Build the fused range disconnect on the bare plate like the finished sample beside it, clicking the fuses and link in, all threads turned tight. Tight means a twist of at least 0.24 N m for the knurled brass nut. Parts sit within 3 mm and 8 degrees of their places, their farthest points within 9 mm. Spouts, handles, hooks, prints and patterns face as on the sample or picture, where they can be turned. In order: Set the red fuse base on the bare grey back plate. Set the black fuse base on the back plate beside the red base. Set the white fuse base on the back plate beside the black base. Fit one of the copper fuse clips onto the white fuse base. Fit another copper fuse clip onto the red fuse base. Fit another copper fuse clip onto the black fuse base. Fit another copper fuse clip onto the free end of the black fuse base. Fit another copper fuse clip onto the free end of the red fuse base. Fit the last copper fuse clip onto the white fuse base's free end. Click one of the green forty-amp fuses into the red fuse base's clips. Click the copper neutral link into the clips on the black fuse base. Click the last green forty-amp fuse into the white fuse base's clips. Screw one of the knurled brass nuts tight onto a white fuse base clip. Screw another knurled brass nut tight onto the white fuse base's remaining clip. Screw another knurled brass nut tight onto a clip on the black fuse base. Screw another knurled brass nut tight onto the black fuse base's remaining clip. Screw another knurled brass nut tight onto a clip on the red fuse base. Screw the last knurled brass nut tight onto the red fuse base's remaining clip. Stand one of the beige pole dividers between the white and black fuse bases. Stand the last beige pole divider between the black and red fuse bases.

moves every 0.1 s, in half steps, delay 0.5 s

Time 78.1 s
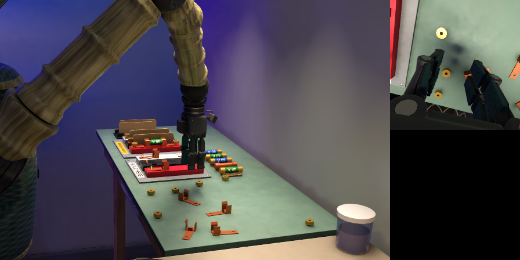C515 R506632634500600501537501407047e483504542

R538542442499498498500e518522469
R521542469e516520492
R508534488
R502518499
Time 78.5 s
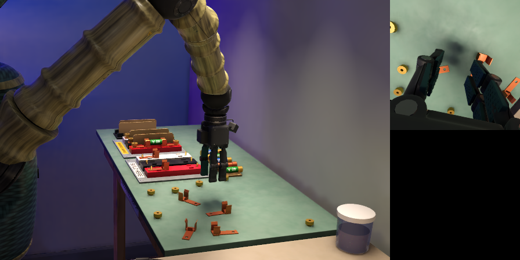C515 R520635612500600501539501408047e487507522

R500506500
hold
hold
R501508502
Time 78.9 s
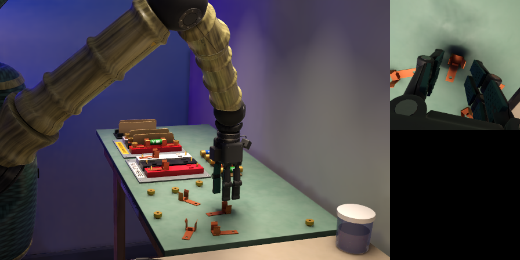C515 R524644606500600500540500408047e491511518

R503518500
R503524500
R501524502500500500480
R498516501
